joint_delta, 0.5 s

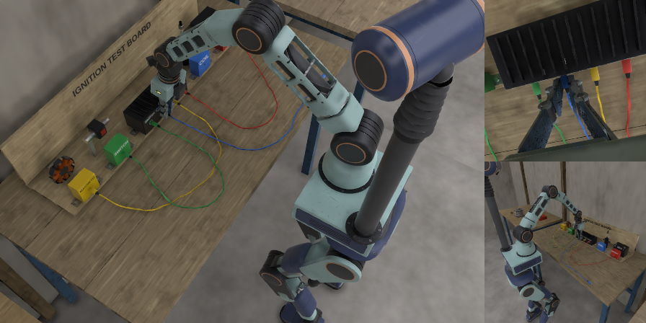R joints -8 43 -7 92 9 34 -4, 627 28 882, 20 1 -98, 0 -100 -1, 12. Torso joints 362. Base. Camera -104 743 2078, 29 -47 -83, -85 -53 0

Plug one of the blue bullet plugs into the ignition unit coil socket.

R499499500504500497500521 B500500500
